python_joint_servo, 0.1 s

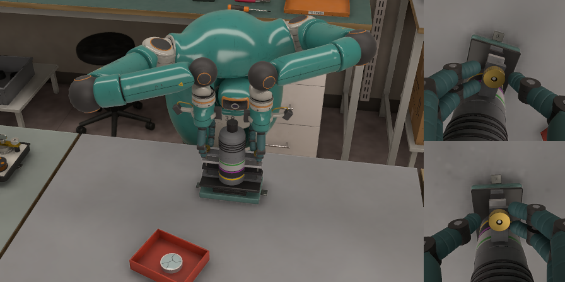R joints 95 70 -55 126 107 -99 -74, 356 -173 146, -1 0 -100, -90 44 1, 30, tips 0 -23 145, 12 23 147, -12 25 147. L joints 119 34 -79 92 -71 88 69, 417 -42 147, -2 -1 -100, 97 -23 -1, 29, tips 0 24 145, 12 -23 147, -12 -23 147. Torso joints 461. Base. Camera 1516 -469 1051, -78 21 -59, 27 96 -2
right.servo_j([1.653, 1.218, -0.955, 2.207, 1.868, -1.735, -1.286])
right.gripper.move(0.030)
right.move_thumb(0.000, -0.023, 0.145)
right.move_index(0.012, 0.023, 0.147)
right.move_middle(-0.012, 0.025, 0.147)
left.servo_j([2.073, 0.600, -1.374, 1.607, -1.235, 1.534, 1.212])
left.gripper.move(0.029)
left.move_thumb(0.000, 0.024, 0.145)
left.move_index(0.012, -0.023, 0.147)
left.move_middle(-0.012, -0.023, 0.147)
torso.move(0.461)
base.move(0.000, 0.000, 0.000)

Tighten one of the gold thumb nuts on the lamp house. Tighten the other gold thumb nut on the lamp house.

right.servo_j([1.657, 1.214, -0.951, 2.216, 1.873, -1.730, -1.498])
right.gripper.move(0.029)
right.move_thumb(0.000, -0.024, 0.146)
right.move_index(0.012, 0.023, 0.146)
right.move_middle(-0.012, 0.022, 0.146)
left.servo_j([2.067, 0.580, -1.377, 1.548, -1.194, 1.561, 1.240])
left.gripper.move(0.028)
left.move_thumb(0.000, 0.023, 0.145)
left.move_index(0.012, -0.022, 0.146)
left.move_middle(-0.012, -0.022, 0.147)
